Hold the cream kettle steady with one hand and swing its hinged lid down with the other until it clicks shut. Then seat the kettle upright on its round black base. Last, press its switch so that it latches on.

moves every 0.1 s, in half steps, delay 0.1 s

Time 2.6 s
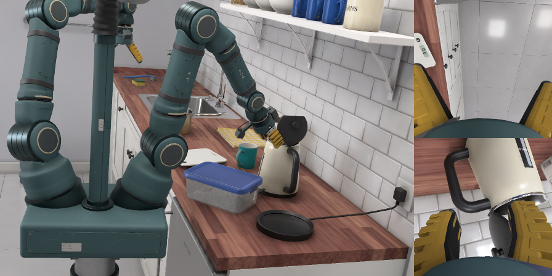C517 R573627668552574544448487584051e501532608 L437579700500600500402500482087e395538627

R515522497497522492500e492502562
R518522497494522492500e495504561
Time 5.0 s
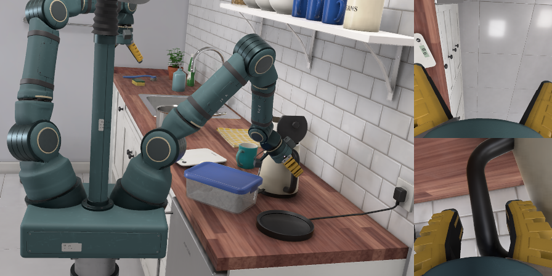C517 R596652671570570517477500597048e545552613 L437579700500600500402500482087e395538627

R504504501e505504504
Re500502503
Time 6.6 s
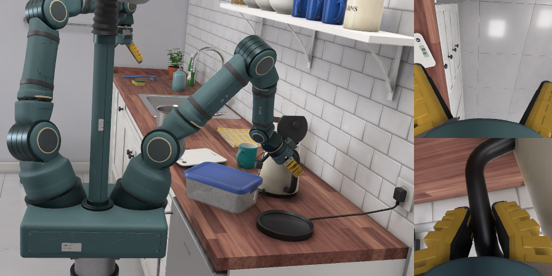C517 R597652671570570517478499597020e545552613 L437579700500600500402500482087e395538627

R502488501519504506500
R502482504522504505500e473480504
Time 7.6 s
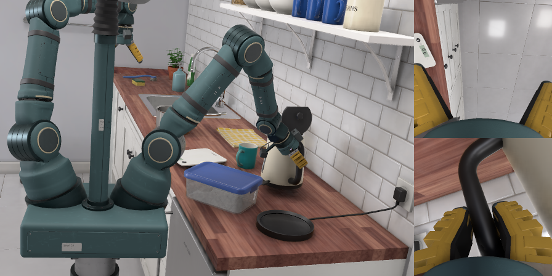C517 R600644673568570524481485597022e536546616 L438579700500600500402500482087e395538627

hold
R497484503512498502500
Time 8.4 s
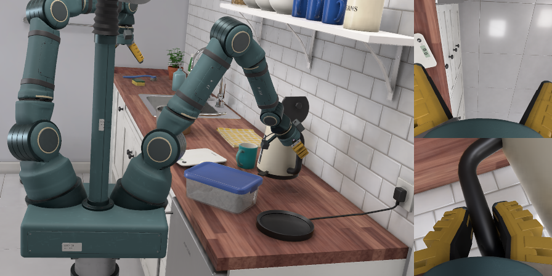C517 R598632676561570538463482591022e523539618 L439579700500600501401501484087e395538627

R494432529506472502500 L532504493511514493478
R494446535507472504500e491496489 L539504494511516493500
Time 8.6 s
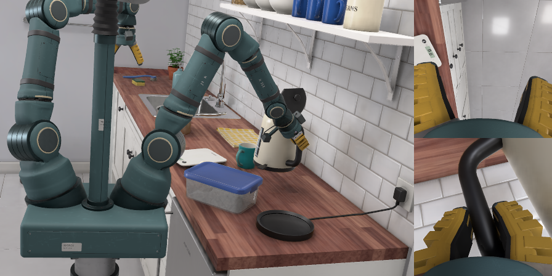C517 R598626677558570543455484588023e519537617 L442579699503600504401503489066e395538626

R493452539507472504500e498500490 L543506492512516492500
R488448551510466503500e499500489 L548506493515518492492
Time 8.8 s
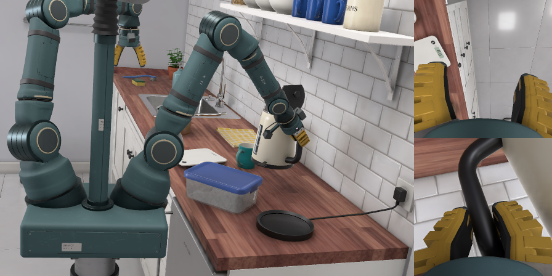C517 R598626677556571543452486587023e519537616 L447580699506599508400506495066e396538626

R481438563513458503500e502500488 L557506491518522489500
R480450551513460503500e505502494 L569508490520528488491
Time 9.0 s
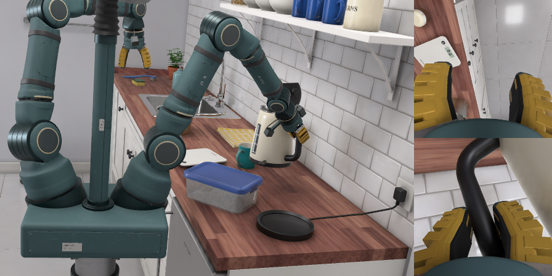C517 R596620684549570553439485577026e519537615 L453581698510599514401510503059e396537625

R483482533509466505500e513506500 L574510490522530487500
R483498533508468506500 L576510488522528487492
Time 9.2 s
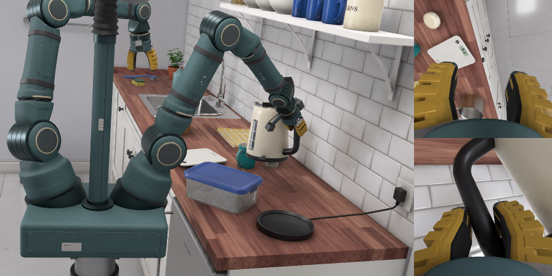C517 R595619688542569559429485569025e520537615 L461582697516597520402513515052e397537624

R479508534508470506500 L576510488522528487500
R476518535506470508500 L576510488522530487491
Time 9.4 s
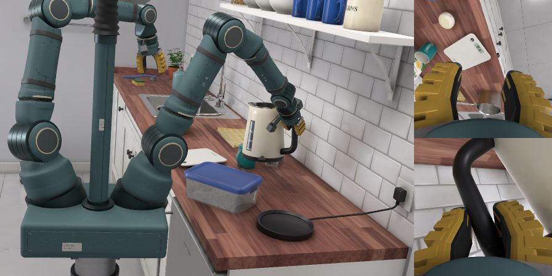C517 R593621691535569563422485560025e522538616 L469583696523594525405516526045e398537624

R476528535505468507500 L576510488522530487500
R477538533505470507500 L576510488520530486491
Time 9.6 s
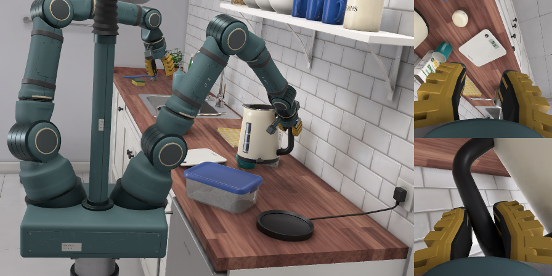C517 R590624695528570566415485551025e526540618 L477584695530591530409518538038e400537624

R477544527505474507500 L576510488520530486500
R478548523505480510500 L576510488523528485491
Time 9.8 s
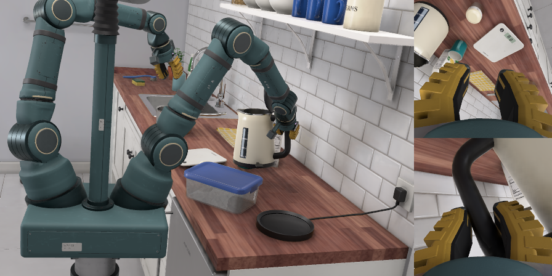C517 R588629699521570569410486542025e529542620 L486585694538587532415519549030e402537625

R484552515505486510500 L574510490523528485500
R491554508503490508500 L576510488522530487491
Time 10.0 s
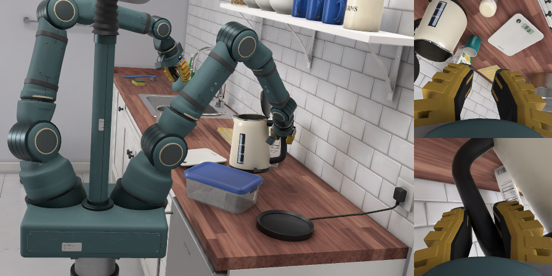C517 R587635701517569570408485537025e533545623 L494587693546582535421518559023e404538626

R494554500 L576508488522530487500
R494548498e533526510 L576508488522528487492
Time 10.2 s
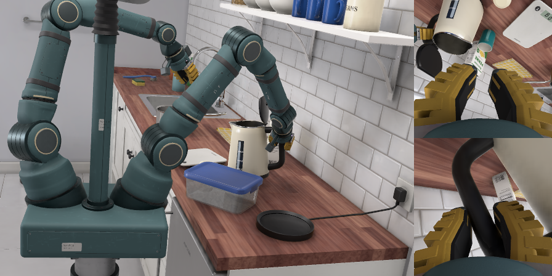C517 R587642702516570570407486535025e537548625 L502588692553577536429517569016e406539628

R494540498e530524505 L573508489522528487500
R495532496e525520505 L574510487522530487492
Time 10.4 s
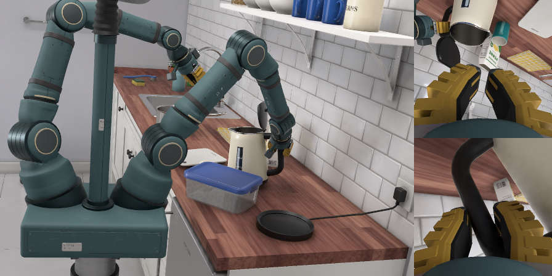C517 R586647702515570570407486535025e540551625 L511589691560571536438514577008e409540630

R495524496503500505500e517516504 L574510490520530486500
R497518497501498498500e513512503 L572510493520528486500
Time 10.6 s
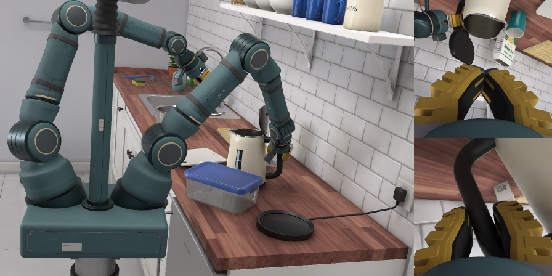C517 R586650701515570570407484535023e542552626 L519590690567566534447510584000e412543634

R497512497500496494500e509508502 L567508492519526487500
R497508497499496492500e504504501 L562506490518524489500
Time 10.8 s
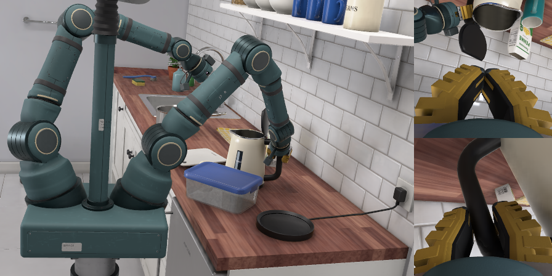C517 R586651702516569570407488533021e543553626 L526591689573560532456507590000e415545638

R497510497498496490500e504504501 L549506492515520492500
R498510499498496490500e503504503 L538506496511514493500
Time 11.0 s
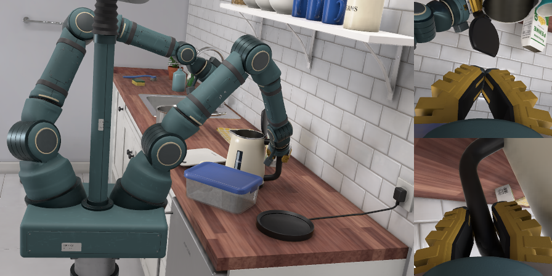C517 R586651702518569570406492532020e543553626 L532591688577556529463503593000e418548641

Re503504503 L525504498508510494500
R498510499498500499500 L517504499
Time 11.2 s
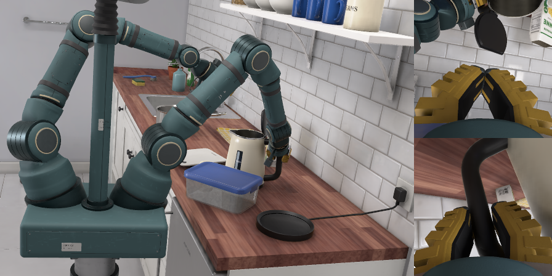C517 R586651701519569570405495531020e543552626 L535592688580554528467500594000e419550642

R498508499498500499500 L507502501501502498500
L503500500
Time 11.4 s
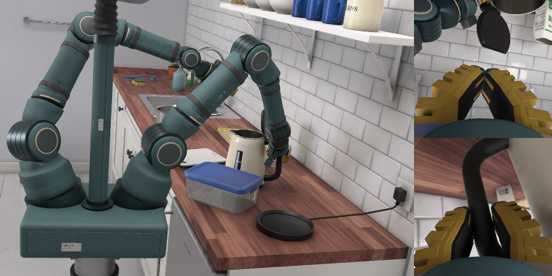C517 R586651701520569570405496531020e543552626 L536592688580553527468500595000e420550643

hold
hold
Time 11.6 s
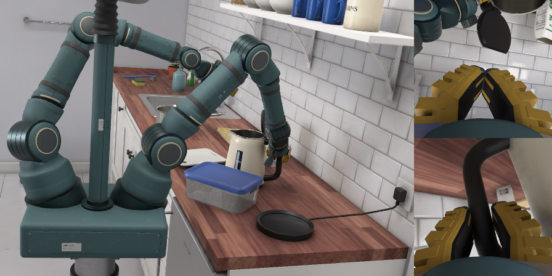C517 R586651701520569570405496531020e543552626 L536592688580553527468500595000e420550643

L513502506
L531506510
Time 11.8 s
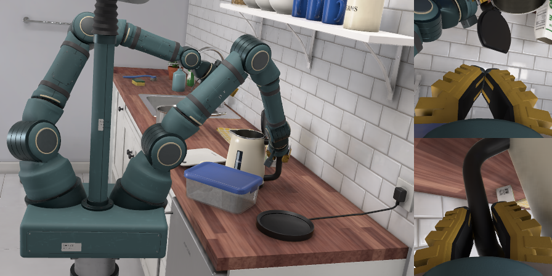C517 R586651701520569570405496531020e543552626 L536592688580553527468500595000e420551643

L557512520
R498508499 L574516527
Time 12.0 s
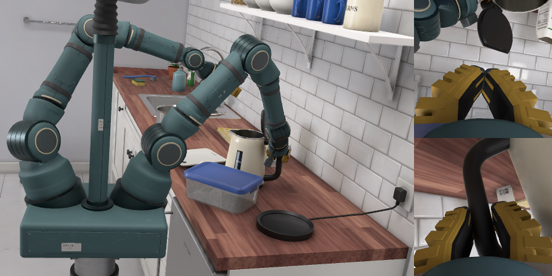C517 R586651701520569570405496531020e543552626 L542593690580553527468500595000e425554645

L588518533
L591518535
